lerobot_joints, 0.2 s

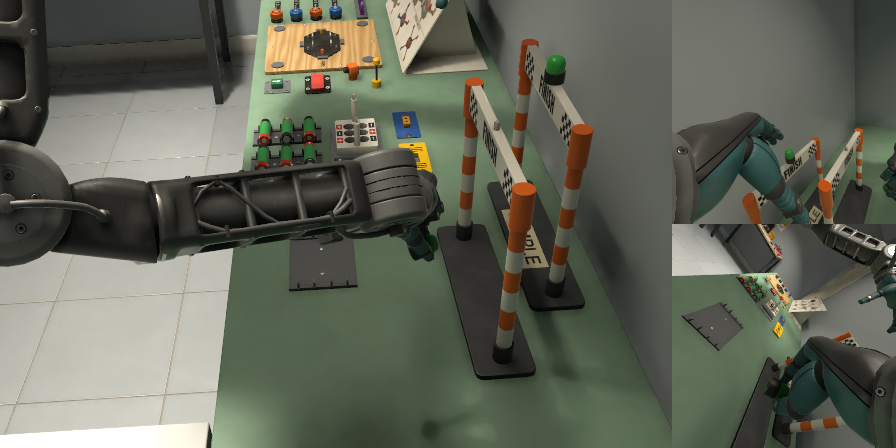R joints -11 37 -17 103 75 -50 -93, 403 -203 154, 37 11 -92, 2 99 13, 11, tips 15 27 124, 15 61 125, 7 45 63, -10 42 56. L joints 12 23 -20 113 54 -58 1, 509 54 380, 3 -53 -85, -81 48 -33, 96, tips 15 12 123, 21 -106 124, 4 -106 125, -13 -107 122. Torso joints 685. Camera 285 -943 757, 0 79 -61, 100 -4 -5
{"right_j1.pos": -11.1, "right_j2.pos": 37.3, "right_j3.pos": -16.6, "right_j4.pos": 102.6, "right_j5.pos": 75.2, "right_j6.pos": -49.9, "right_j7.pos": -93.4, "right_grip.pos": 11, "right_thumb_x.pos": 15.4, "right_thumb_y.pos": 27.4, "right_thumb_z.pos": 124.2, "right_index_x.pos": 15.4, "right_index_y.pos": 61.2, "right_index_z.pos": 125.5, "right_middle_x.pos": 6.8, "right_middle_y.pos": 44.9, "right_middle_z.pos": 62.7, "right_ring_x.pos": -10.0, "right_ring_y.pos": 42.5, "right_ring_z.pos": 55.6, "left_j1.pos": 11.6, "left_j2.pos": 23.0, "left_j3.pos": -19.9, "left_j4.pos": 113.0, "left_j5.pos": 54.3, "left_j6.pos": -58.1, "left_j7.pos": 0.9, "left_grip.pos": 100, "left_thumb_x.pos": 15.0, "left_thumb_y.pos": 12.0, "left_thumb_z.pos": 123.1, "left_index_x.pos": 21.1, "left_index_y.pos": -105.6, "left_index_z.pos": 124.2, "left_middle_x.pos": 4.0, "left_middle_y.pos": -106.2, "left_middle_z.pos": 125.3, "left_ring_x.pos": -12.6, "left_ring_y.pos": -106.9, "left_ring_z.pos": 121.5, "t1.pos": 684.5}

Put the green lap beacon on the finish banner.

{"right_j1.pos": -15.9, "right_j2.pos": 38.9, "right_j3.pos": -14.1, "right_j4.pos": 112.5, "right_j5.pos": 70.0, "right_j6.pos": -44.1, "right_j7.pos": -92.0, "right_grip.pos": 0, "right_thumb_x.pos": 16.4, "right_thumb_y.pos": 42.8, "right_thumb_z.pos": 119.8, "right_index_x.pos": 17.5, "right_index_y.pos": 46.0, "right_index_z.pos": 120.4, "right_middle_x.pos": 6.8, "right_middle_y.pos": 44.9, "right_middle_z.pos": 62.6, "right_ring_x.pos": -9.9, "right_ring_y.pos": 42.1, "right_ring_z.pos": 56.2, "left_j1.pos": 11.6, "left_j2.pos": 23.0, "left_j3.pos": -19.9, "left_j4.pos": 113.0, "left_j5.pos": 54.2, "left_j6.pos": -58.1, "left_j7.pos": 1.0, "left_grip.pos": 100, "left_thumb_x.pos": 15.0, "left_thumb_y.pos": 11.9, "left_thumb_z.pos": 123.1, "left_index_x.pos": 21.1, "left_index_y.pos": -105.6, "left_index_z.pos": 124.2, "left_middle_x.pos": 4.0, "left_middle_y.pos": -106.2, "left_middle_z.pos": 125.3, "left_ring_x.pos": -12.6, "left_ring_y.pos": -106.9, "left_ring_z.pos": 121.5, "t1.pos": 684.5}
